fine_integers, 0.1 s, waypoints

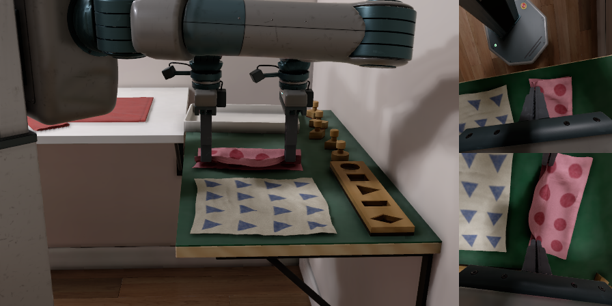R 470 -289 31, 3 2 -100, 67 74 4, 2. L 323 -159 30, 2 3 -100, 66 75 3, 2. Base. Camera -463 -1085 466, 64 69 -33, 73 -68 1
47026,-28905,3101,11153,29153,506,189,32307,-15859,3026,11156,29301,498,198,0,0,0

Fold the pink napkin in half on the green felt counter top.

47029,-28900,3119,11004,29284,474,4399,32326,-15827,3042,11038,29331,514,4198,-1,-13,8
